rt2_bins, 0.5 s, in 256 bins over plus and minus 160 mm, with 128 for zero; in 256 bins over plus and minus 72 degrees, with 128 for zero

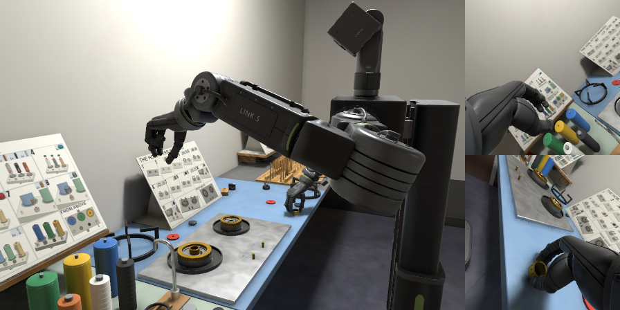R 290 -377 21, 0 0 -100, 76 64 0, 26, tips 12 19 104, 20 57 106, 5 58 105, -9 34 53, -18 33 48. L 439 379 400, 34 -9 -94, -91 24 -35, 22, tips 13 -22 104, 20 -56 105, 5 -56 105, -8 -34 55, -18 -33 50. Base. Camera 50 998 555, 35 -91 -21, -94 -35 0

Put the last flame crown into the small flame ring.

0 128 128 146 128 128 128 220 128 128 128 128 127 128 128 127 128 128 128 126 128 128 125 128 128 128 128 128 128 187 128 128 128 128 128 128 128 128 128 128 128 128 128 128 128 128 128 128
